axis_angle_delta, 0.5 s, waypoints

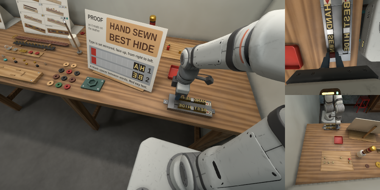R 362 104 43, 0 0 -100, -100 -5 0, 17. Base. Camera -8 170 541, 54 16 -83, 29 -96 0

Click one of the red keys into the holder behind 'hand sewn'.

position: 0.0 0.1 1.3; gripper: 0.9
base: 0.0 0.0 0.0
